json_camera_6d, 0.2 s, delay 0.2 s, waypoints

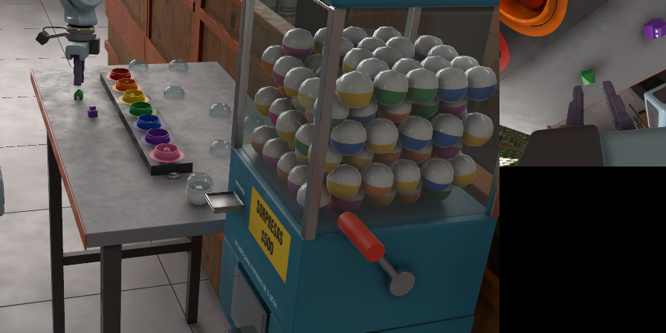R -397 -207 1872, -8 96 29, 5 29 -96, 27. Base. Camera 703, 8 -90 -43
{"arm": {"position": [-0.397, -0.207, 1.872], "rotation": [0.996, 0.061, 0.069, 0.048, 0.290, -0.956], "gripper": 0.027}, "base": [0.000, 0.000, 0.000]}

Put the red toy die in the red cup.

{"arm": {"position": [-0.398, -0.200, 1.878], "rotation": [0.996, 0.057, 0.066, 0.059, 0.116, -0.991], "gripper": 0.027}, "base": [0.000, 0.000, 0.000]}
